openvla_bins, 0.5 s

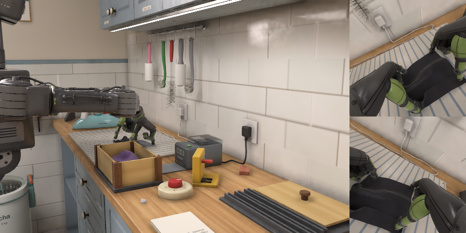R -144 115 1528, -23 92 31, 86 4 51, 69, tips 15 -12 123, 15 102 125, 6 43 74, -10 40 66, -21 39 60. L -225 97 1626, 0 99 -11, -86 -6 -51, 63, tips 15 12 123, 16 -89 127, 7 -43 74, -9 -41 66, -21 -39 60. Base. Camera 406, -1 -99 -17

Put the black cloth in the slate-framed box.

134 127 131 128 128 128 189 128 128 128 128 131 127 128 128 128 128 128 128 128 128 128 136 127 132 128 128 128 181 128 128 128 128 125 127 128 128 128 128 128 128 128 128 128 128 128 128
